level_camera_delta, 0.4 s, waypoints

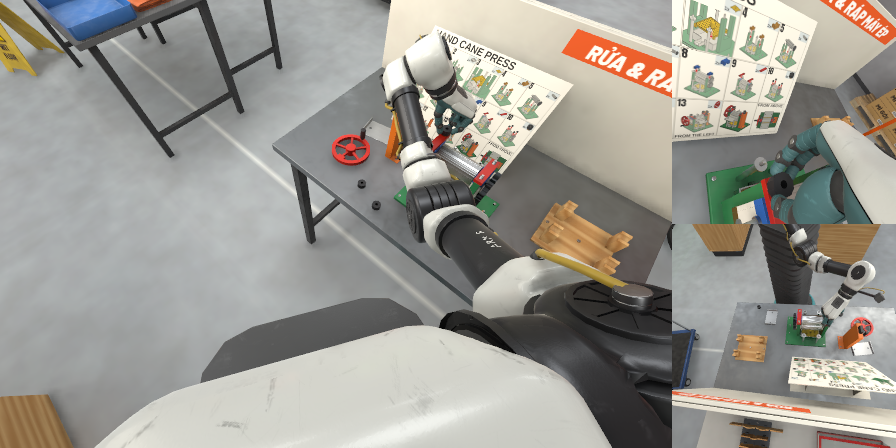R 282 522 572, 0 100 1, 100 0 8, 16, tips 10 33 123, 25 62 125, 6 66 125, -10 41 58, -21 41 53. Base. Camera 732, 0 88 48, 100 0 0

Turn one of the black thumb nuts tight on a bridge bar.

R500500499499538500485t511519493i497493497m500487495r500501499l500500499 B500500500
